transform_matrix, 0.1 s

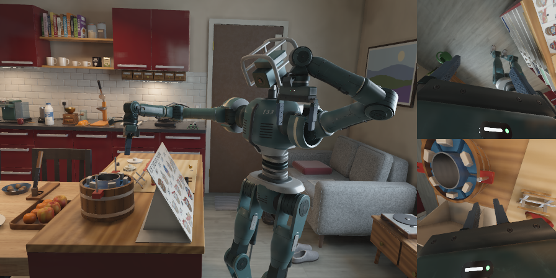R 583 -361 216, 23 20 -95, -29 -92 -26, 30. L 323 339 424, 0 0 -100, 0 -100 0, 110. Base. Camera 1154 917 564, -62 -76 -20, -78 63 3
right matrix: 0.931 -0.288 0.226 0.583 -0.334 -0.921 0.201 -0.361 0.150 -0.263 -0.953 0.216; gripper: 0.030
left matrix: 1.000 0.002 -0.001 0.323 0.002 -1.000 -0.002 0.339 -0.001 0.002 -1.000 0.424; gripper: 0.110
base: 0.000 0.000 0.000

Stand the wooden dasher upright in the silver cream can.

right matrix: 0.847 -0.469 0.252 0.564 -0.525 -0.814 0.250 -0.381 0.088 -0.344 -0.935 0.204
left matrix: 1.000 0.002 0.000 0.322 0.002 -1.000 -0.002 0.339 0.000 0.002 -1.000 0.424
